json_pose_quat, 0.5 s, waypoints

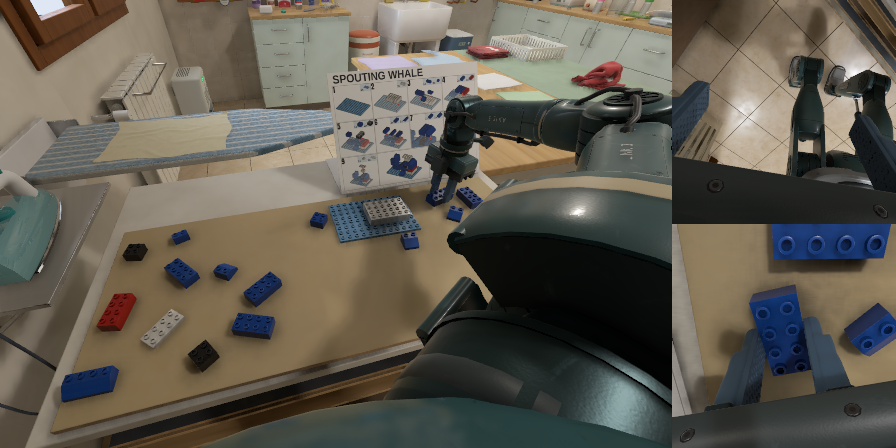R 334 -680 853, 1 0 -100, -97 25 -1, 31. L 301 282 1125, 0 0 -100, 0 -100 0, 110. Base. Head -45 43. Camera 88 -59 1312, 52 -52 -68, -71 -71 0
{"right": {"position": [0.334, -0.680, 0.853], "rotation": [0.004, -0.614, 0.789, -0.002], "gripper": 0.031}, "left": {"position": [0.301, 0.282, 1.125], "rotation": [0.000, 1.000, 0.000, 0.000], "gripper": 0.110}, "base": [0.000, 0.000, 0.000], "head": [-0.787, 0.743]}

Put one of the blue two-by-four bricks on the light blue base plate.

{"right": {"position": [0.335, -0.675, 0.880], "rotation": [0.005, -0.613, 0.790, -0.002], "gripper": 0.019}}
